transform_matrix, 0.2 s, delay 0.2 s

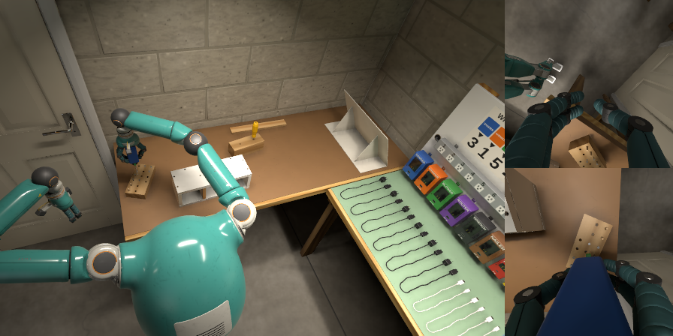R 554 68 196, 1 -1 -100, 8 100 -1, 35, tips 0 -26 145, 12 26 146, -12 27 146. L 358 338 177, 1 0 -100, 84 54 1, 14, tips 0 16 146, 12 -15 147, -12 -15 147. Base. Camera -402 70 1234, 54 -35 -77, -42 -90 12
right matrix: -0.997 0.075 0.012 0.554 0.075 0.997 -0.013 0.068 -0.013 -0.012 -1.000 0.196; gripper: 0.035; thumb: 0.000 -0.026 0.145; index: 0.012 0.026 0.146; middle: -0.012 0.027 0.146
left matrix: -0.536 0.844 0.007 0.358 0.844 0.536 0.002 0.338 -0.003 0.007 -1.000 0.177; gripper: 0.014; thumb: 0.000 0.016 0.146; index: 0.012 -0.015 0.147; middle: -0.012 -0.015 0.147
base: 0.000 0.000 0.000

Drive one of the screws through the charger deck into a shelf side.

right matrix: -0.997 0.075 0.003 0.541 0.075 0.997 -0.013 0.071 -0.004 -0.013 -1.000 0.184; gripper: 0.021; thumb: 0.000 0.009 0.128; index: 0.012 -0.003 0.135; middle: -0.012 -0.003 0.135
left matrix: -0.536 0.844 0.008 0.358 0.844 0.536 0.002 0.337 -0.002 0.008 -1.000 0.177; middle: -0.012 -0.015 0.146
